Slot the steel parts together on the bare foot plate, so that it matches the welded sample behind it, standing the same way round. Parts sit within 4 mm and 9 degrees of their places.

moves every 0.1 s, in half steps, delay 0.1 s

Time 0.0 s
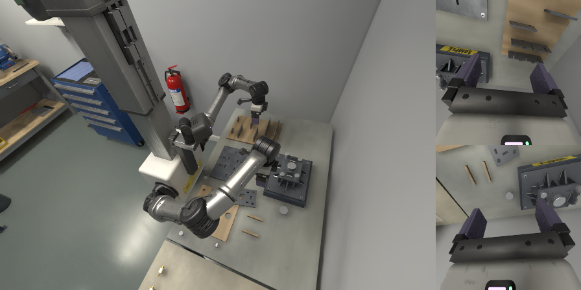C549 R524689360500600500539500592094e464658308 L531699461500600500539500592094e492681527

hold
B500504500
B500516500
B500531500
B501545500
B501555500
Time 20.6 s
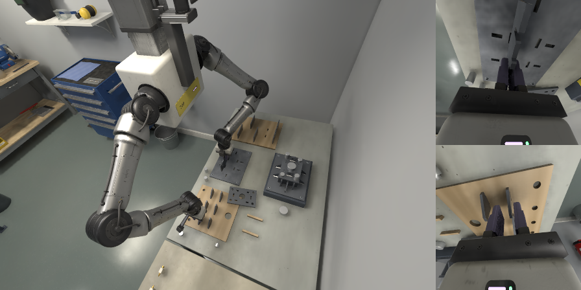C549 R443743338500600500408500540022e400641298 L480743427500600500592500460006e532669485

hold
hold
R496512499 L500502500500498500500
R494524499 L498508498
R496534499 L498514500
R500536500 L500516500
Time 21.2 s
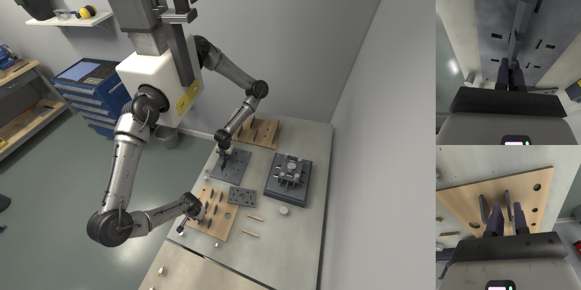C549 R442746338500600500408500540022e400643298 L480744427500600500592500461006e531670484

R500530500 L500514500
R500520500 L500510500
hold
hold
hold
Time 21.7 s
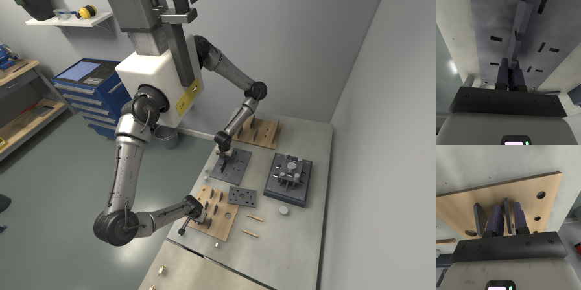C549 R442752338500600500408500540022e402646299 L480747427500600500592500461006e530672484

R500500500500500500478 L500500500498500500516
hold
L500500500500500500500
hold
hold
hold
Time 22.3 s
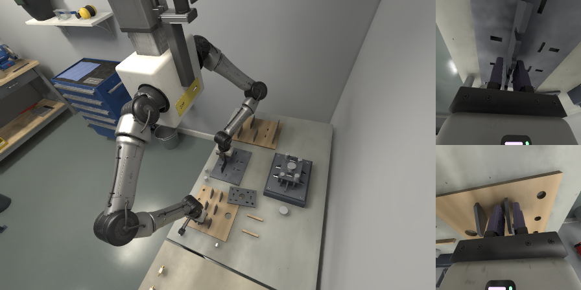C549 R442752338500600500408500540009e402646299 L480747427500600499592500461022e530672484

hold
hold
R500496500 L500498500
R500482500 L500482500
R500464500 L502462500
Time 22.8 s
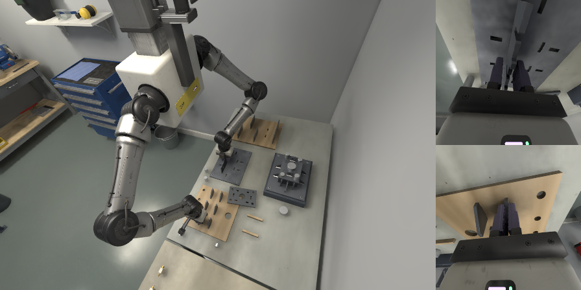C549 R442751338500600500408500540005e401645299 L480747427500600499592500461022e530671485

R503436509500504500500 L511436506
R507418521500512500500 L526420514e538454518
R518432553500528500500 L556440531e544444541
R527458583502542500500 L582472547e542444565
R532476602502552498500 L594492559e534446580
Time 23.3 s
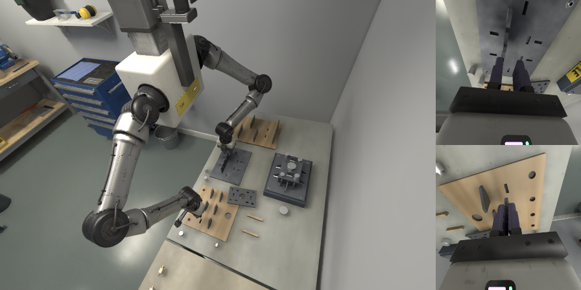C549 R444735345500600500415500552005e400642298 L488732431500600499592500461022e539660493

R530484604500554500500 L596498558e526446581
R530488602500554500500 L597502554e520446578
R532488604500554500500 L596504556e515448573
R532486604500554500500 L596502558
R530486602500554500500 L596500556
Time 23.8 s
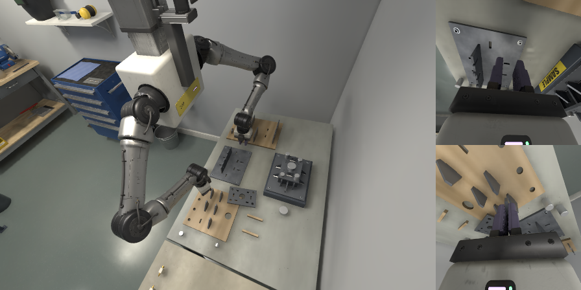C549 R453731372500600500449500586005e411664309 L513732446500600499592500461022e544646513

R530488602500554500500 L596502556
R532488602500554500500 L596502556
R532488602500554500500 L596502556
R530488602500554498500 L595500555
R530488602500552498500 L595502555e499464530
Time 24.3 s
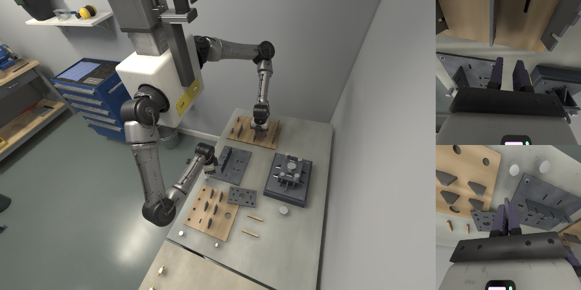C549 R461728399500600500497500600005e420686332 L539732461500600499592500461022e544636527

R531490600500552500500 L593502555e498472524
R528506590500548500500 L589504551e497482518
R520528576500538500500 L578508545
R511550544500524498500e501518547 L552514530
R505564517 L526516514
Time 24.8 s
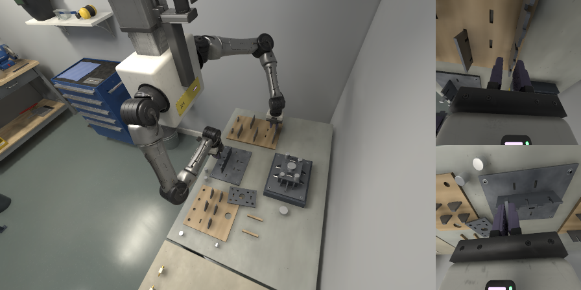C549 R468731423500600499537501593005e424697356 L561733474500600499592500461022e543632531

R502570500 L510512502
R498566498
R500550500
R500534498
R500518498 L500500500
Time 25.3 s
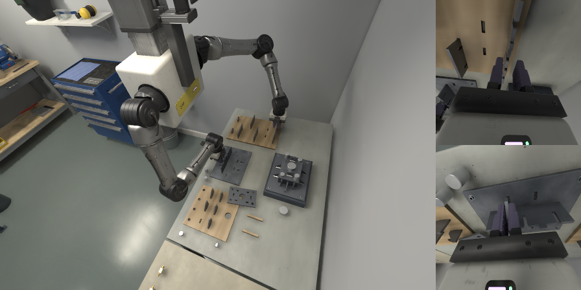C549 R469746424501600499539500592005e422698357 L563735475500600499592500461022e543632531

hold
hold
hold
hold
R504502499502500502500 L500516500502502500500
R509506497 L500532500
